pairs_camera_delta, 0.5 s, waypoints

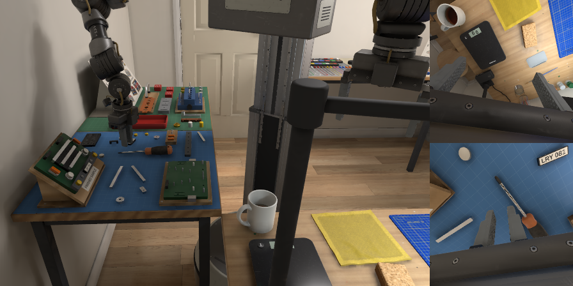R -318 -6 1120, -2 88 47, 38 -43 82, 20. L 294 -41 572, -2 88 47, 81 29 -51, 110. Camera 590, 2 -88 -47

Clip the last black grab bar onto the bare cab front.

R: position x=-88 y=-33 z=+104 rotation rx=+0.6 ry=-30.2 rz=-15.7 | L: position x=+1 y=+0 z=+0 rotation rx=+0.0 ry=+0.0 rz=+0.0
